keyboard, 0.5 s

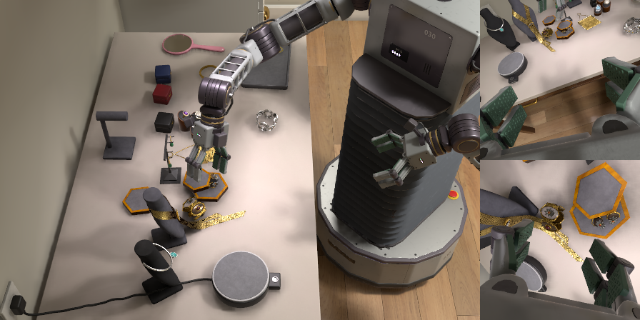R -124 1303 1066, -14 91 -39, 72 36 59, 81. L 323 1215 1009, -83 55 7, 11 4 99, 112. Camera 1432, -2 76 65, 100 2 0

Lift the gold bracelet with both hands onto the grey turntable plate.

R> a19 f9 s31 i3 q2 j4 x1
